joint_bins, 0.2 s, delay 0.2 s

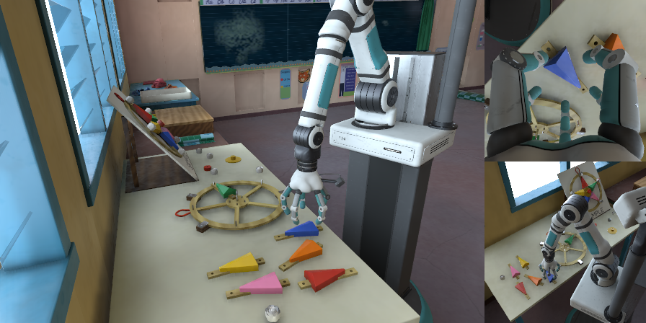R joints 0 25 135 4 17 20, 430 5 75, 4 2 -100, 91 -41 3, 93, tips 0 -54 147, 52 -17 147, 32 44 147, -32 44 147, -51 -16 147. Torso joints 705. Base. Camera 1126 566 610, -58 -72 -37, -77 64 -5

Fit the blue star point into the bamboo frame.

127 138 123 127 131 128 133 128 133 128 124 130 128 125 124 128 131 124 128 133 130 128 128 128 128 128
